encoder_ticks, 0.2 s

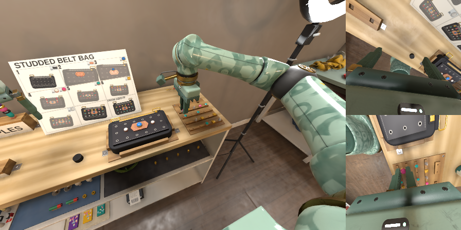R joints 98 44 -77 103 134 -126 14, 510 -209 957, 0 0 -100, 100 0 0, 14. L joints 104 47 -73 84 143 -140 112, 563 309 1020, 0 0 -100, 35 -94 0, 110. Torso joints 243. Base. Camera 184 -30 1281, 67 -27 -70, -37 -93 0
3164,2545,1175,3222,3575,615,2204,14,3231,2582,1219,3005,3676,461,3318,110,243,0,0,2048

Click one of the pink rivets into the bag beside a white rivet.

3158,2441,1181,3140,3551,610,2225,7,3228,2582,1220,3005,3674,462,3316,110,244,0,0,2048
